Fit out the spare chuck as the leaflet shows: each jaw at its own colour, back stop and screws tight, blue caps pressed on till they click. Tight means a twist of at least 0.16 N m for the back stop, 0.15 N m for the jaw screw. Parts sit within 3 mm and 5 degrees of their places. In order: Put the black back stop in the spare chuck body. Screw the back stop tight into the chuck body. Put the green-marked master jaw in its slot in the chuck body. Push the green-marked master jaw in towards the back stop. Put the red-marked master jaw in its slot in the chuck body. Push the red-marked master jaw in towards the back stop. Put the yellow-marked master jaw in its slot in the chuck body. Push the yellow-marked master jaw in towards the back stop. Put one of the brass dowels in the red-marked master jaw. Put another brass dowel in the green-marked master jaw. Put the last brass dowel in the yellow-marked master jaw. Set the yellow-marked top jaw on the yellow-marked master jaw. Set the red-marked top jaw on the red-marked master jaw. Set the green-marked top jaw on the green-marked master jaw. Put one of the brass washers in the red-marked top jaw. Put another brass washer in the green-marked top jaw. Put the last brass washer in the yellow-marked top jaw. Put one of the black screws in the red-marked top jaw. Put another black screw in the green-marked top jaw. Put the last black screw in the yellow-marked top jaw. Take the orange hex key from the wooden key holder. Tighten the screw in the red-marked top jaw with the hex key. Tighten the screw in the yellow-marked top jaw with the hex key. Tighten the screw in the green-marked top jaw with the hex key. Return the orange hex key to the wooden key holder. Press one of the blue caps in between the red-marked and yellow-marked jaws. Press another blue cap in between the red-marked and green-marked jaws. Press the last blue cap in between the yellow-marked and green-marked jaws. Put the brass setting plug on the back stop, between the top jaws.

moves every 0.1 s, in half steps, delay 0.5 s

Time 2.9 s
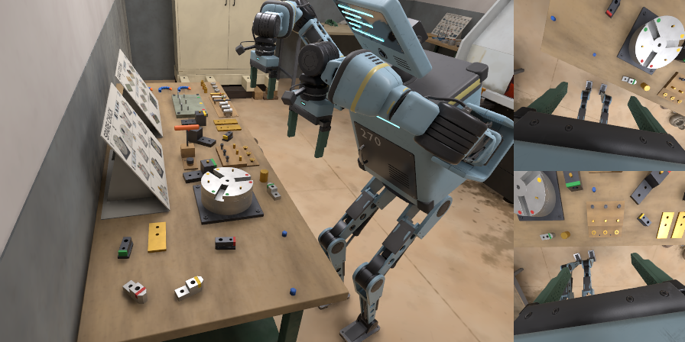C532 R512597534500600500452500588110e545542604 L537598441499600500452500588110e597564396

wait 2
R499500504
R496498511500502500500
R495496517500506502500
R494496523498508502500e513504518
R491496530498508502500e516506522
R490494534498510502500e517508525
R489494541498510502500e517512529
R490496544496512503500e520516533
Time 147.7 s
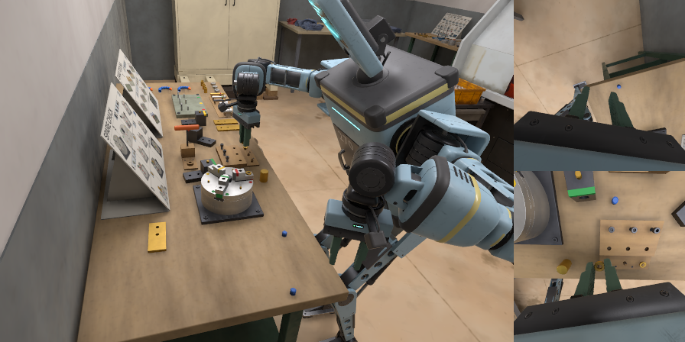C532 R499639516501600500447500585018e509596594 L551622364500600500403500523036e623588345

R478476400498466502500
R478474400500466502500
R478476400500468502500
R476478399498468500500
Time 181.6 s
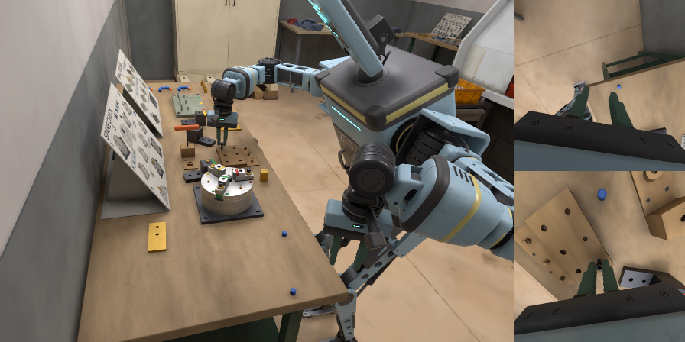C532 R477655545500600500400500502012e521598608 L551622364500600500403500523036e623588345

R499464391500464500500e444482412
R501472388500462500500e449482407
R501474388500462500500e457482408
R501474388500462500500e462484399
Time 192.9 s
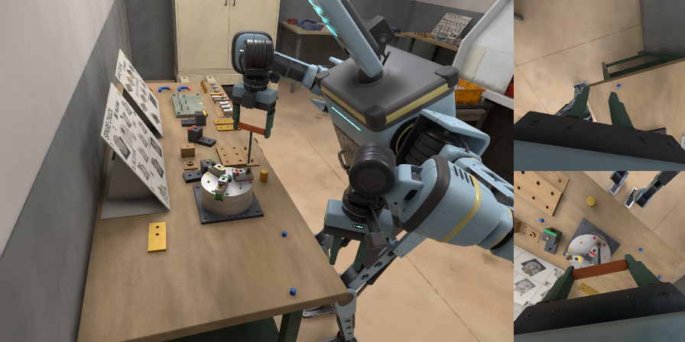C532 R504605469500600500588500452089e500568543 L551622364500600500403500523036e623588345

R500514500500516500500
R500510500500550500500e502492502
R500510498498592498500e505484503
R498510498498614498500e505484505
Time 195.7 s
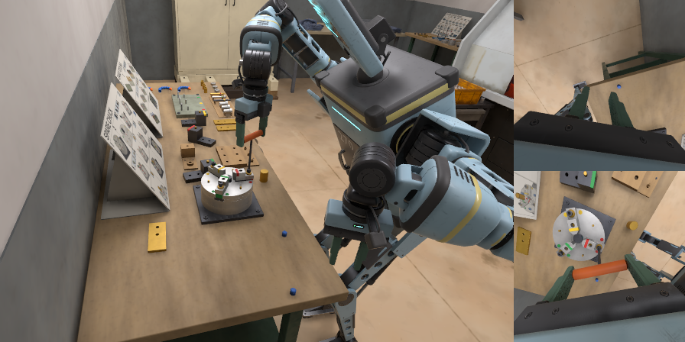C532 R504611470500600499564500577089e517537543 L551622364500600500403500523036e623588345

R500498498502386500500
R502498498502386500500e486526498
R500496498500384500500
R500496500500384500500
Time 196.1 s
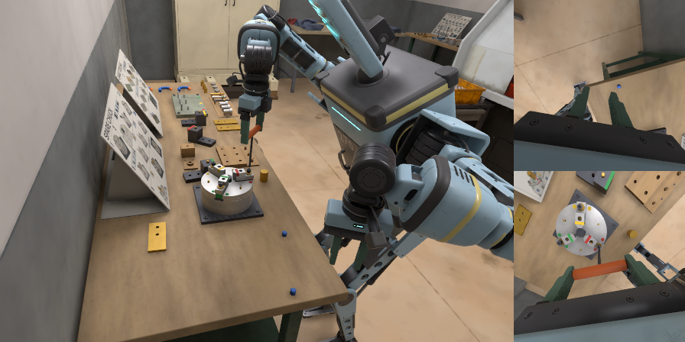C532 R504608470500600500542500591089e511545546 L551622364500600500403500523036e623588345

R500498500502386500500e487526498
R500498498502390500500e493516495
R502498498500392500500e498506498
R502498500500392500500
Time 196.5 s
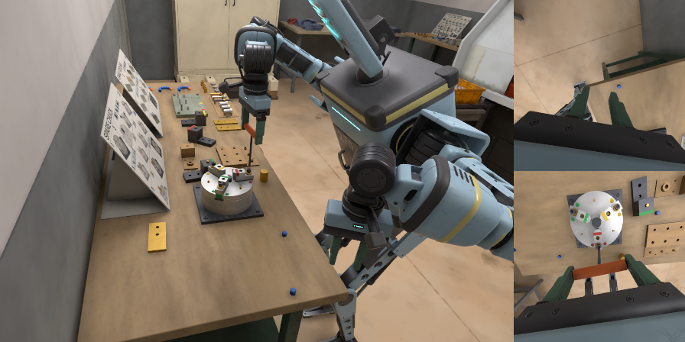C532 R504607470500600500450500587089e506553546 L551622364500600500403500523036e623588345

R500496500500388500500
R500498500502386500500e491524495
R500498498500384502500
R502496498500384502500e493520495
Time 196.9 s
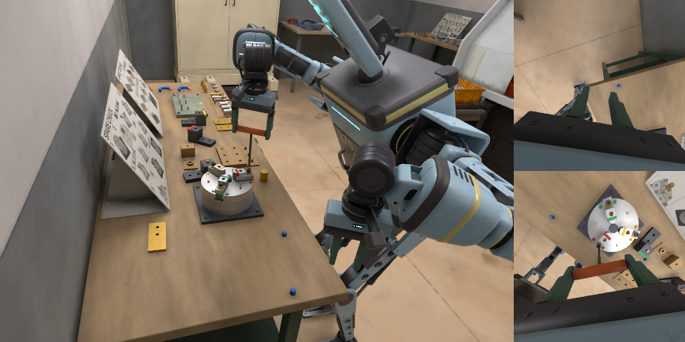C532 R504607470500600500402500521089e503559546 L551622364500600500403500523036e623588345

R502496500502384500500
R500496500502386500500e495516495
R500498500500386500500
R502498500500384500500
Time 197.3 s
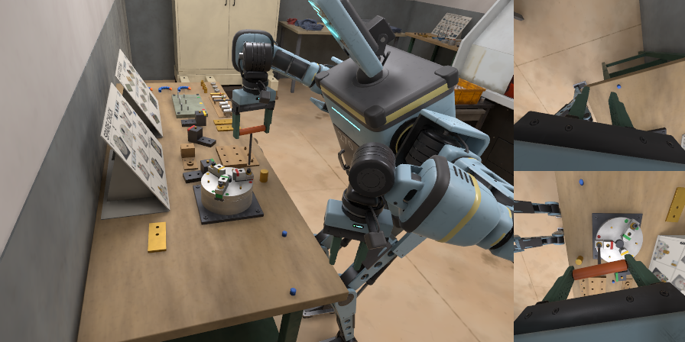C532 R504606470500600500419500442089e502563545 L551622364500600500403500523036e623588345

R502498500500384500500e495518495
R500496500500384500500
R500496502500384500500
R500498502500384500500e497514494
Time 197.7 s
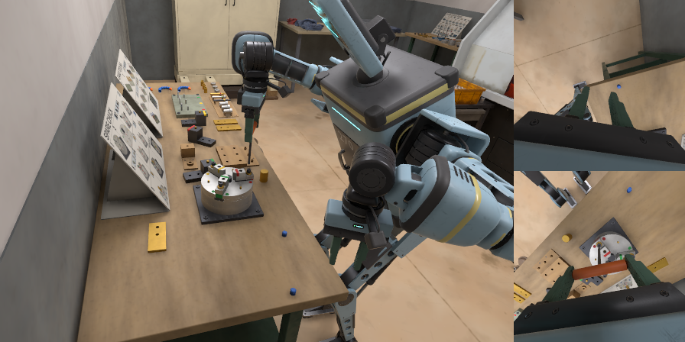C532 R504606469500600500481500402089e500567544 L551622364500600500403500523036e623588345

R500498500500388500500
R500498500500424502500
R500500500500468500500
hold
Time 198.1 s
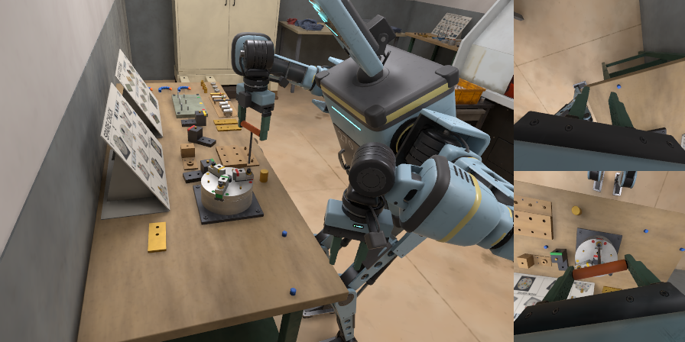C532 R504605469500600500570500429089e499571543 L551622364500600500403500523036e623588345

R500500500
hold
hold
hold
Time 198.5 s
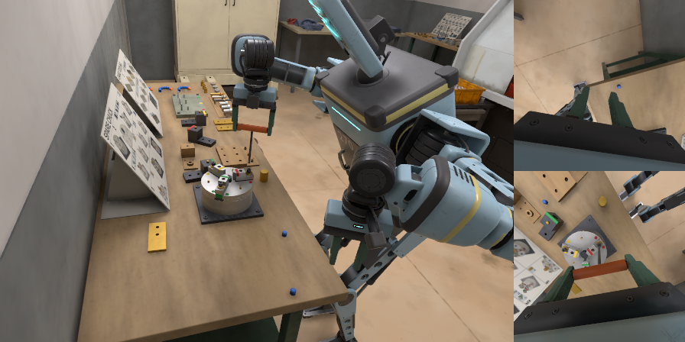C532 R504605470500600500599500487089e498574542 L551622364500600500403500523036e623588345

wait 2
R500510502500496500500e501494504
R500520502500494500500e500496512
R500524502500492500500e500498510
R502522502500494500500e499500508
R502516500e499500508
R500516500500508500500
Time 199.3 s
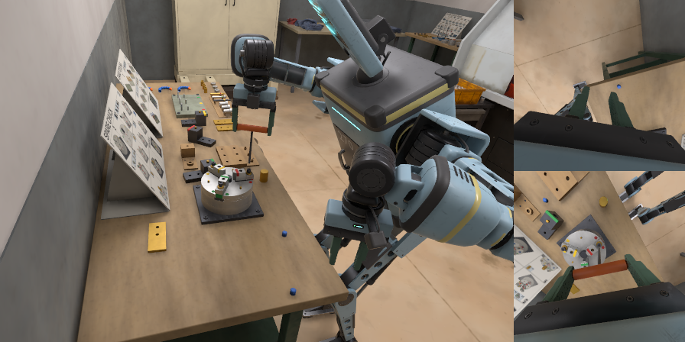C532 R504605470500600500599500488089e498575542 L551622364500600500403500523036e623588345

R500510500500548500500
R500502500500592500500e503488504
R500500498500614500500
R500500498500618500500e505480503
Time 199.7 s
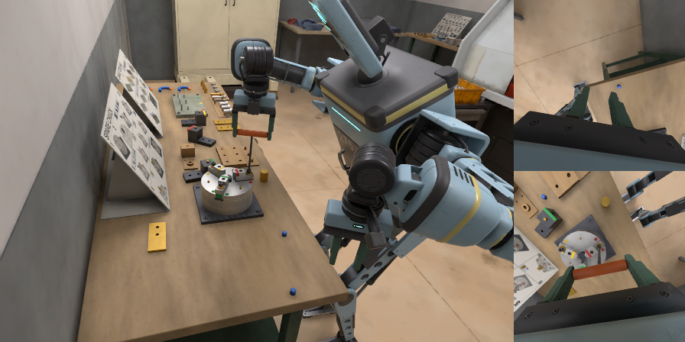C532 R504609470500600500600500493089e498574544 L551622364500600500403500523036e623588345

R500500498500620502500
R500500498500620500500e507474505
R498500498500618500500
R498500498500618502500
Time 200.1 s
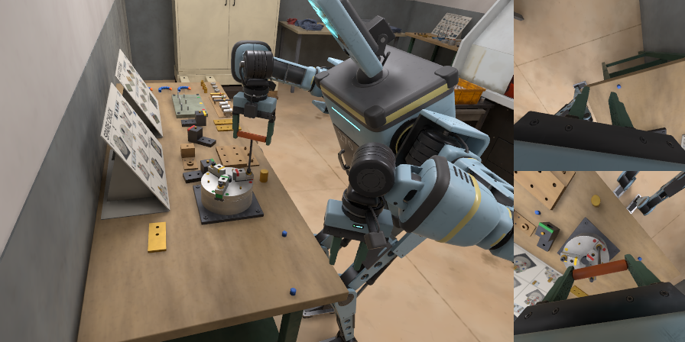C532 R504611470500600500591500459089e498573545 L551622364500600500403500523036e623588345

R498500498500620502500e508474501
R498500500500618502500
R496500501500612500500e509476503
R496500501500608500500
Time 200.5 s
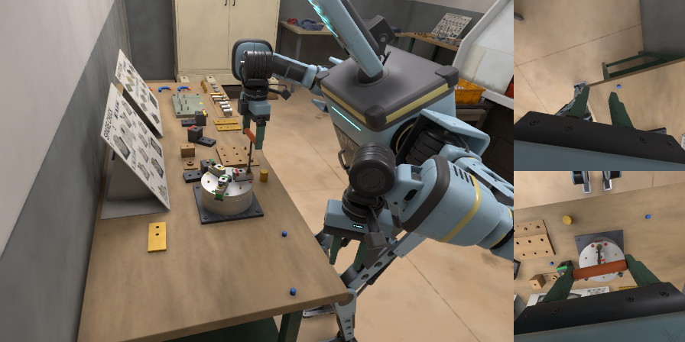C532 R504611469500600500526500403089e499569545 L551622364500600500403500523036e623588345

R498500500500610500500
R498500500500614502500
R498500500500616502500
R498500502498618502500e511474504
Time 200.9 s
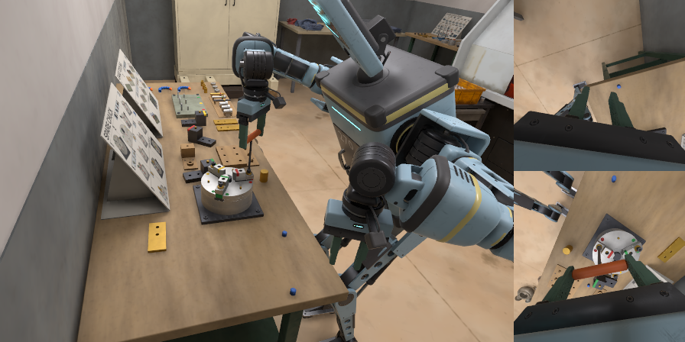C532 R504611469500600500442500419089e501564545 L551622364500600500403500523036e623588345

R498500502498620502500
R496500503498620502500e514470502
R496500503500620500500
R498500502500620500500e516468499
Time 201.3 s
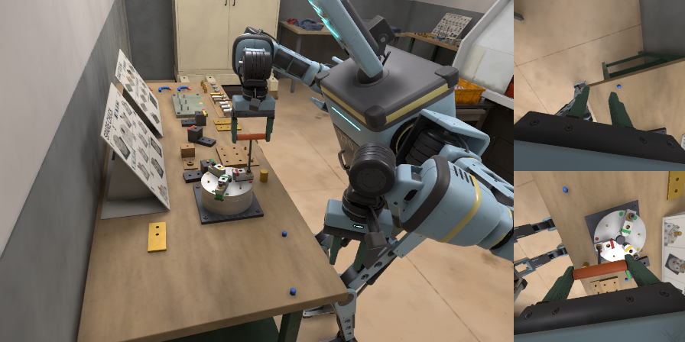C532 R504612469500600500401501487089e502561546 L551622364500600500403500523036e623588345

R498500502500618502500
R500500502500618502500e522464496
R500500502500618502500
R500500502500618502500e525464494
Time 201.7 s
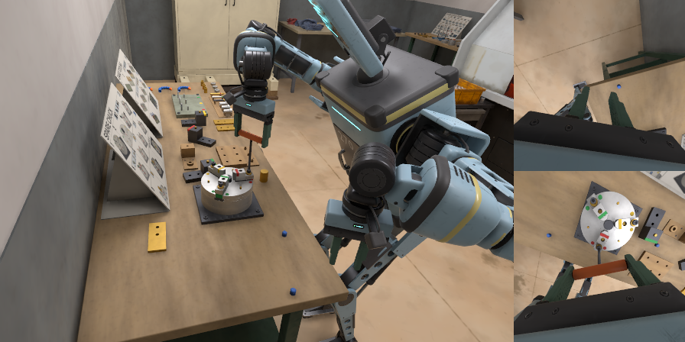C532 R504612469500600500428500569089e505555546 L551622364500600500403500523036e623588345

R500498502500582502500e523466494
R500494502500530500500
R498486500500494500500e508490499
R498480500502476500500e504494499
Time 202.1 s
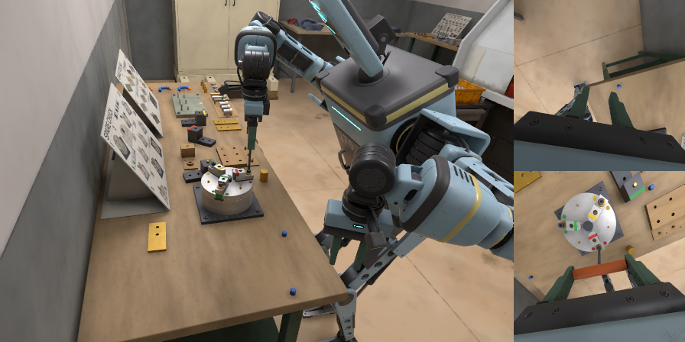C532 R504612470501600500508500600089e508549546 L551622364500600500403500523036e623588345

R500484500502446502500e494506503
R500492498500412500500e483524505
R500498498500392498500e479532506
R498496498502386500500
